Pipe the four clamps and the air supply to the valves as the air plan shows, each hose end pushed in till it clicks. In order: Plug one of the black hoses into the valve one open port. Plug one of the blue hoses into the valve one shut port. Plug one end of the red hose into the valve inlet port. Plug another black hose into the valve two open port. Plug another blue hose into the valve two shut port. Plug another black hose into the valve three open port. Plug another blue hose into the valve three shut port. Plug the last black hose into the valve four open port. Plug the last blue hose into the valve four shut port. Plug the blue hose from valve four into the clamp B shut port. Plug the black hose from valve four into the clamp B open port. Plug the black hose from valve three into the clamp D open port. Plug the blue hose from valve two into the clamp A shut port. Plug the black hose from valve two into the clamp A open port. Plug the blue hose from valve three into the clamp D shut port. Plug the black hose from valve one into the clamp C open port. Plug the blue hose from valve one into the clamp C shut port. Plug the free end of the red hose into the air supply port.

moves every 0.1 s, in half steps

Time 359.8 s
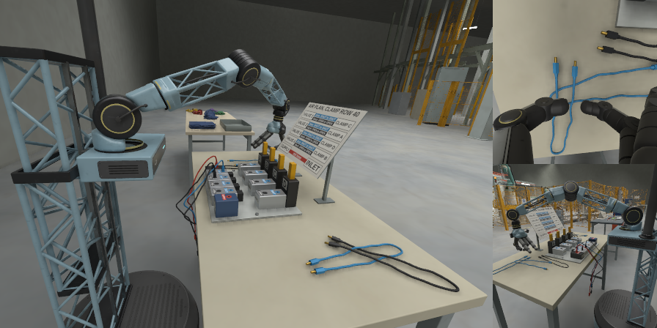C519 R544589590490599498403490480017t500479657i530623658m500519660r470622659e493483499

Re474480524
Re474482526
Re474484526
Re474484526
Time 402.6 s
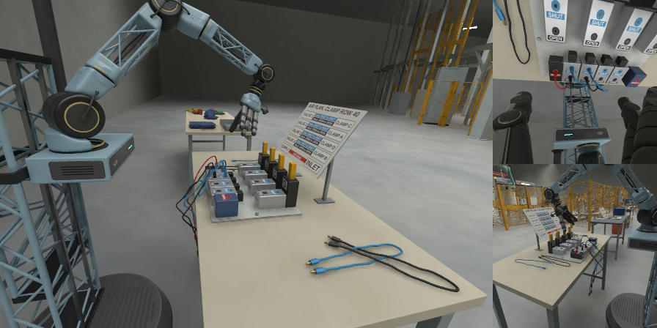C519 R491547511462590476534490407152t500410677i530622660m500590679r470622659e418436495

R502500498t500499499i500503497m500499500r500503497
R509498487506496502500t500503499m500495500
R520498471512490503500t500507499m500492499r500503497
R536494444518482503500t500509499m500491499
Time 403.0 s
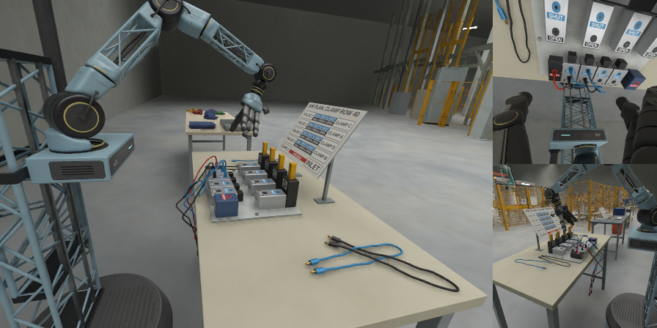C519 R493547508462590479538494408148t500413676i530621660m500584679r470621660e420435493

R551492423524474502500t500510499m500491499
R566492404530464500500t500509500m500490500
R575492391534458498500t500508500m500490500
R577488385532456494500t500507500m500489500e533488428
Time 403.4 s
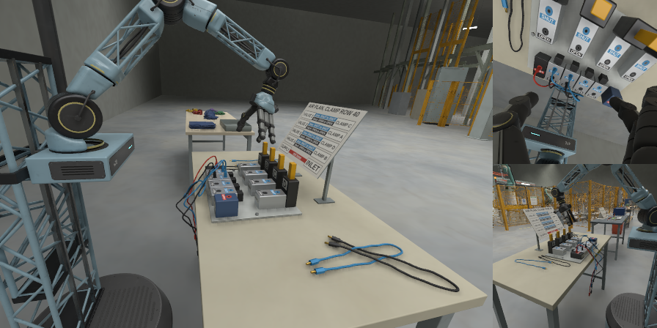C519 R504546492465593487557510418127t500423676i530621660m500573678r470621660e427432479

R577488385530454492500t500506500m500489500e532492432
R577490387527452490500t500507500m500489500
R577492385525452488500t500507500m500489500
R577490385521452485500t500508499m500489500
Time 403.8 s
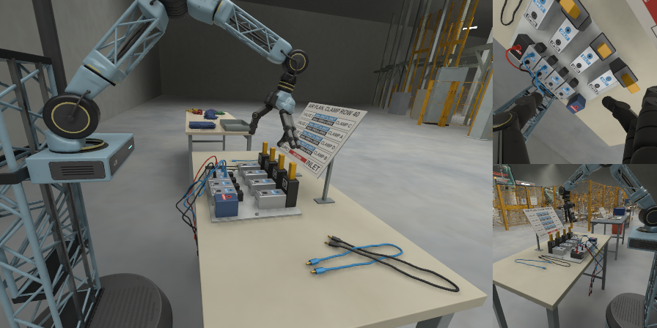C519 R524544464474596498585522451103t500432676i530621660m500558678r470621660e435432463

R575490387519450485500t500509499m500489500
R577492389515450485500t500509500m500489495
R577496387513450485500t500509500m500489490
R573510393511450483500t500509500m500489486
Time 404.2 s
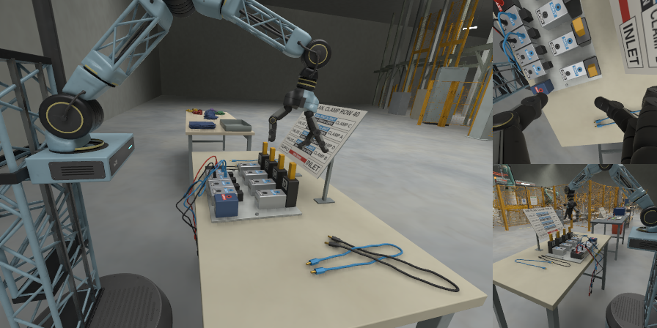C519 R540542440484599502598517489078t500441676i530621660m500543673r470621660e443434448

R568528399509450483500t500509500m500490487
R562554408507448486500t500509497m500490492
R559574416505448486500t500510492m500490497
R555592420503450484500t500511487m500490499e547548451
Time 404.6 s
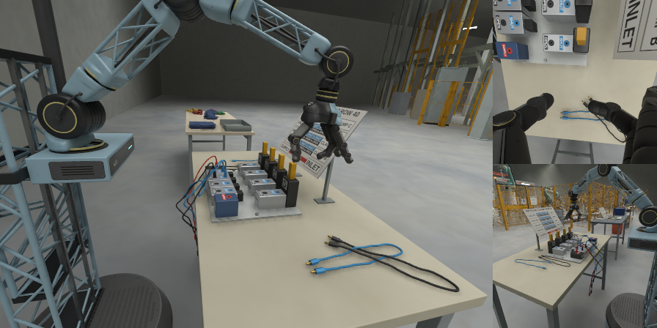C519 R554552420492600504596506528054t500453673i530621660m500530660r470621660e453442435

R553600424503450484500t500511485e547552449
R551602427503448486500t500510489m500495500e546558443
R551600427501450486500t500509494m500495500
R546592433501456486500t500507499
